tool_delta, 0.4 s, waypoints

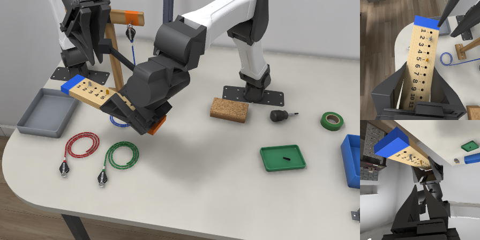R -184 447 586, 46 55 -70, 73 22 65, 16. L -153 525 538, -63 76 16, 43 17 89, 60. Camera 767, 0 74 67, 100 0 0

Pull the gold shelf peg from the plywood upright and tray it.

R501500502499501493500 L517497505499501499490
